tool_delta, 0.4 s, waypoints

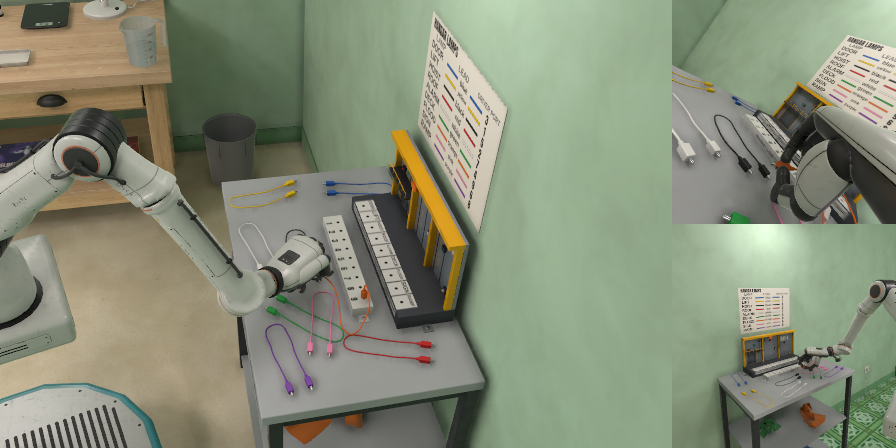R -5 1181 1194, 35 84 41, 49 -54 69, 0, tips 25 51 154, 26 79 157, 10 64 89, -14 61 79, -31 60 72. Base. Camera 2033, 3 65 76, 100 -4 0

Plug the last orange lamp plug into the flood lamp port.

R472524504499466499500t502513494i503486492m500499500r500500500l501500500
